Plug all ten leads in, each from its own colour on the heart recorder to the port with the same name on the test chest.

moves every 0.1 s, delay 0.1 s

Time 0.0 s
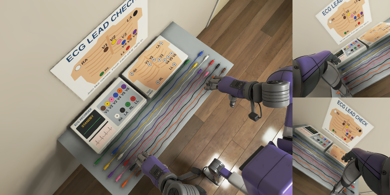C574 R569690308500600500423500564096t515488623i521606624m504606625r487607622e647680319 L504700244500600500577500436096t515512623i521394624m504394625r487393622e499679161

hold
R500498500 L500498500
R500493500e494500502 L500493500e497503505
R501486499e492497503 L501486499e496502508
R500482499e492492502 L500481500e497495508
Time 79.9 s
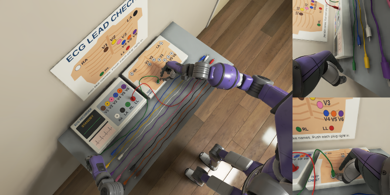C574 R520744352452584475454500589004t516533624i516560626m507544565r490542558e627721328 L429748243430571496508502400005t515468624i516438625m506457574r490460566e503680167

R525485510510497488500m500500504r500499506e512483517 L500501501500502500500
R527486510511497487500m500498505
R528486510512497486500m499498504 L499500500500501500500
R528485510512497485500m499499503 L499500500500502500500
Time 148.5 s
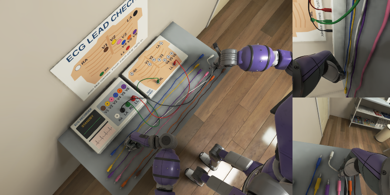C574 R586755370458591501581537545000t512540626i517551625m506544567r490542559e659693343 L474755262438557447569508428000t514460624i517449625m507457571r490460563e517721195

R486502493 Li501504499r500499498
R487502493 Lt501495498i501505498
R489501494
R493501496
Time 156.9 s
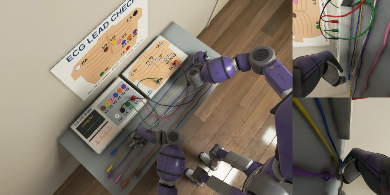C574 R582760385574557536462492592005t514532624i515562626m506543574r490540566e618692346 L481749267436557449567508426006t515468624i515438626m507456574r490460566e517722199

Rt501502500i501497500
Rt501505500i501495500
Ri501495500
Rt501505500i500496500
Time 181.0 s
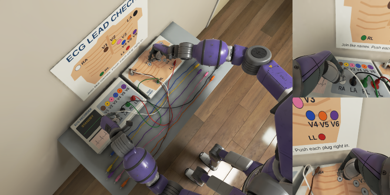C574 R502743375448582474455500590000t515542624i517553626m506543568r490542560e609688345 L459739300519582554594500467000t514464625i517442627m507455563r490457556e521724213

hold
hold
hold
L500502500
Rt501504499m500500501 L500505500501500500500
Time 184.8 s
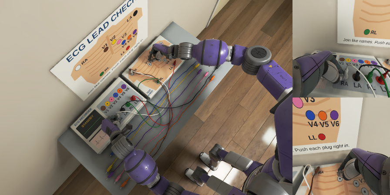C574 R502743375448582474455500590000t515541624i518553626m506543568r490542560e609688345 L458747298519582555594501467000t514462624i516444625m506457573r490460564e523726211

L500498501r500500501
L500496502i500498500
L501494504499500500500t500500499
L502494504
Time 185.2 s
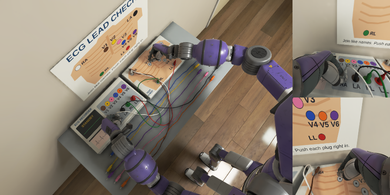C574 R502742375448582474455500590000t515541624i518553626m506543568r490542560e609688345 L458746299519582555594501467006t515469625i516438625m506456574r490460566e523726212

L502496503
hold
Lt500500501
hold
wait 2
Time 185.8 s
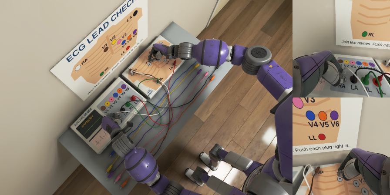C574 R502743375448582474455500590000t515541624i518553626m506543568r490542560e609688345 L459744300519582554594500467006t515468625i516438625m506456574r490460566e523726213

hold
Lt500494500i500505500
L500500501
Lt499494500i500505500
Lt500494498i501505498
Lt502483493i503516493m500500498r500499498
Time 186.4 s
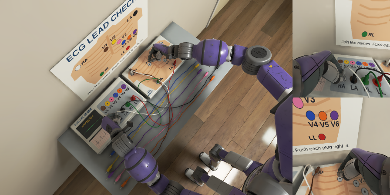C574 R502742375448582474455500590000t515541624i518553626m506543568r490542560e609688345 L459744300519582554594500467001t515465625i516441626m506456574r490460566e523726213

Lt503473488i505526488m500500497r500500497
Lt504471486i506528486r500500497
Lm500500497r500500497
Lm500500497r500500497
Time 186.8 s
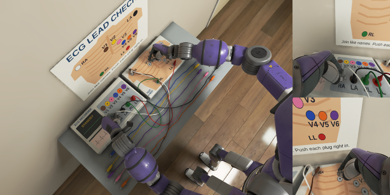C574 R502743375448582474455500590000t515541624i518553626m506543568r490542560e609688345 L459744300519582554594500467000t515463624i516443625m506456571r490460563e523726213

L500501500501500499500m500500497r500500497
L499503499503500499500t504472487m500500497r500500497
L500504498503500499500
L500505498m500500497r500499497
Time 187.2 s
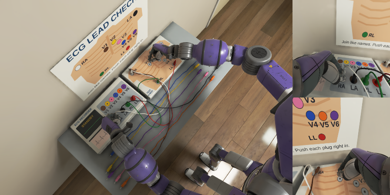C574 R502742375448582474455500590000t515541624i518553626m506543568r490542560e609688345 L459744300519580557594500467000t516463624i516443625m506456568r490460559e523726213

L500507499
L501509499m500500497
L501510499m500500497r500499499
L501512500
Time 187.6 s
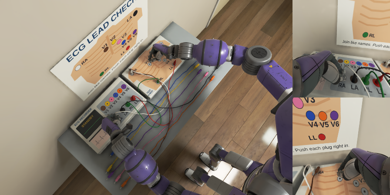C574 R502742375448582474455500590000t515541624i518553626m506543568r490542560e609688345 L459745300519579558594501467000t516463624i516443625m506456565r490459557e524726212

L501513500499500499500
L502513500
L502513500
Lt499472487i505527487m500499499r500499500
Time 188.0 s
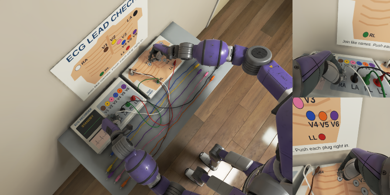C574 R503742375448582474455500590000t515541624i518553626m506543568r490542560e609688345 L459746299519579558594501467000t518463624i516443625m506456563r490458556e524727212

hold
hold
L502512500
L502513500
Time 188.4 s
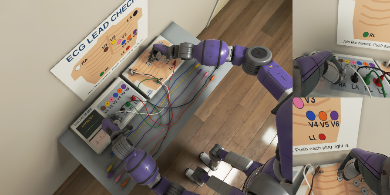C574 R503742375448582474455500589000t515541624i518553626m506543568r490542560e609688345 L459746299519579558594501467000t518463624i517443625m506455562r490457556e524727212

L501512500
L502511500
hold
hold
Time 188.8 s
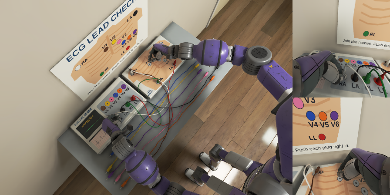C574 R503742375448582474455500590000t515541624i518553626m506543568r490542560e609688345 L459747299519579558594501467000t518463624i517443625m506455562r490457556e524727211

Rt500502499i500499499 L501504500t499486495i502515494
Rt500495500i500505500m500500502r500499503 L500499500t500499500i500501500
Rt500488500i499512500m500500505r500499505 L499498500t500501500i500499500
R500499500t500486500i499513500m500500505r500499505 L499498499t500501500i500499500
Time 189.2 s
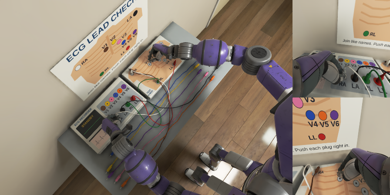C574 R502743375449582474455500590000t515539623i518555625m506543570r490541562e609688345 L459746299520580557594500467001t517464625i517442626m506455562r490457556e524727211

R503497502t500490500i498509500 L499496496t500501499i500498499
R506496505i499503500 L498493493t501502499i500498499
R510495509t500499500i499500500 L497489490t500503500i499497500m500500501r500500501
R513493512i499500500 L498484489500499500500t499503501m500501505r500502505
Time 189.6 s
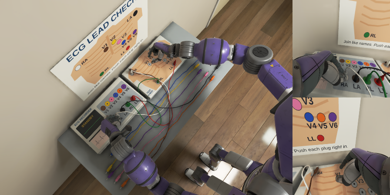C574 R504741377449582475455500590012t515527623i516566626m506543574r490540566e610688346 L458744297520580557594500467004t518466624i517439625m506455562r490457556e523726211

R515493513t500501501 L506481496501496501500t498502501m500503506r500503506
R517495514 L514479504501494501500t498501500m500501505r500502507
R518497515 L524477514500491501500r500501505
R518498515t500501500 L532475522500488502500m500500502
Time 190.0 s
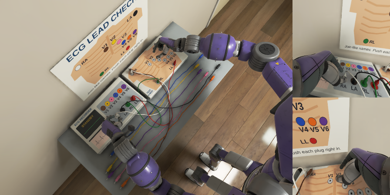C574 R511738383448582475455500590012t515528624i515566626m507543574r490540566e616686348 L461735296515579559597502474006t516469624i516437625m506457568r490460563e524727209

R518499516 L534475525501487503500m500500502r500500502
R517499515 L534476527501487502500m500500502e508501521
R513499511 L532483530501487502500m500500502e496494516
R509499509 L530491534501487502500i499500500m500500502e494490518
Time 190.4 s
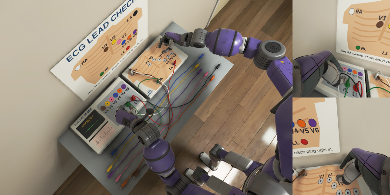C574 R518738389448582474455500589011t515529624i515566626m507543574r490540566e621685349 L476724308500579562600505494007t515469624i516437625m506457570r490460566e530730219

R505499505 L527500538501487502500m500500502e495488524
R503499503 L527505542501486502500m500500502e496485530
R503501502 L525508541501486502500m500500502e500484535
R502500502 L525507541502486503500e511485542
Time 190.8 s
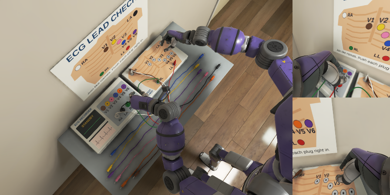C574 R521737391449582474455500589011t515529624i515566626m507543574r490540566e623685350 L487725325484578561599509514007t515469624i515437625m506457573r490460566e528724229

R502500502 L526508543502486503500m500499501e518483546
R502499502 L526508542501486502500e516475547
R502499502 L523509538501487502500e515470544
L519510532501488502500e516470539
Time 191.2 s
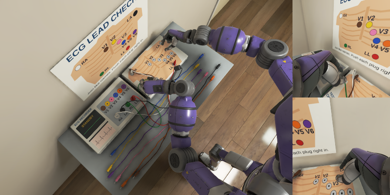C574 R521737392448582474455500590011t515529624i515566626m507543574r490540566e624685350 L498728343468575558593512535007t515469624i515437625m506456574r490460566e534716249

R501500501 L511513520501492501500e513478526
L504516509500495501500e508487514
L499517503500497500500e503492507
L498516501500498500500e500495504
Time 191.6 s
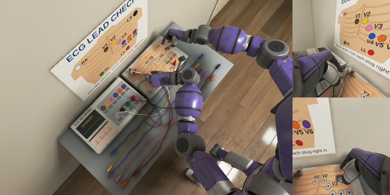C574 R522737393448582474455500590011t515529624i515566626m507543574r490540566e624684350 L501734351459574554588514546007t515469624i515437625m506456574r490460566e539706261

L498513500e499497502
L498510500e499498501
L498507500e499498501
L499505500e499498501
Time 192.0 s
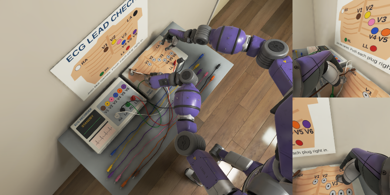C574 R522737393448582474455500590011t515529624i515566626m507543574r490540566e624684350 L500739351459574554587514547007t515469624i515437625m506456574r490460566e539704262

Le499499500
hold
hold
hold
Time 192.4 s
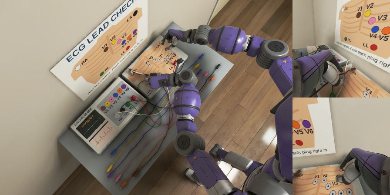C574 R522737393448582474455500590011t515529624i515566626m507543574r490540566e624684350 L500740351459574554587514547007t515469624i515437625m506456574r490460566e539703263

hold
hold
Lt499498500i500502500
Lt500496500i501505500
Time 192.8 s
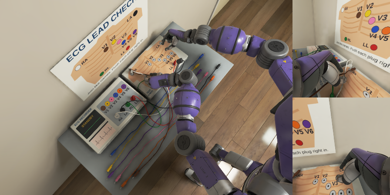C574 R522737392448582474455500590011t515529624i515566626m507543574r490540566e624684350 L500740351459574554587514547007t515469624i515437625m506456574r490460566e539703263

Lt500496500
Lt500496500i501505500
Lt500496500i500505500
Lt500496500i500505500
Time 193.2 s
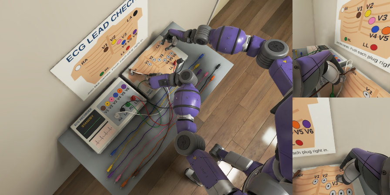C574 R522737392448582474455500590011t515529624i515566626m507543574r490540566e624684350 L500740351459574554587514547000t515464624i516443626m506456574r490460566e539703263

Lt500496500i501505500
Lt500496500i501505499
Lt500495500i501506499
Lt500494500i501506499
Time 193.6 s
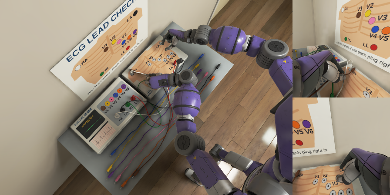C574 R522737392448582474455500590011t515529624i515566626m507543574r490540566e624684350 L500740351459574554587514547000t515461625i517447626m506456574r490460566e539703263

Lt500493499
Lt500493499i501507498
Lt500492497i500507498
Lt501488496i502512496m500500497r500500498
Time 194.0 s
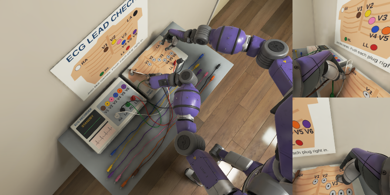C574 R522737392448582474455500590011t515529624i515566626m507543574r490540566e624684350 L500740351459574554587514547000t515460626i517446626m506456574r490460566e539703263

Lt501485494i502516494r500500497
Lm500500497
Lm500500497r500500497
Lm500500497r500500497
